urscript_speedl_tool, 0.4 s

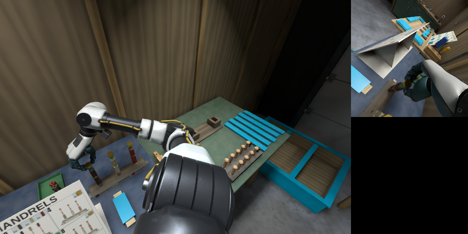R -352 553 365, 0 100 0, -68 0 -74, 17, tips 14 30 124, 24 62 126, 6 62 126, -10 40 61, -21 39 55. Base. Head -79 40. Camera 1559, 0 64 77, 100 0 0

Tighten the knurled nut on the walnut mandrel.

speedl(in_tool([0.000, 0.001, 0.000, 0.00, 0.00, 1.51]), a=5)
rq_move(252)
set_thumb([0.003, 0.010, -0.001])
set_index([0.000, -0.005, -0.002])
set_middle([-0.002, -0.006, -0.002])
set_ring([0.000, 0.000, -0.007])
set_little([-0.002, 0.003, -0.005])
set_base([0.000, 0.000, 0.000])
set_head([0.00, 0.00])
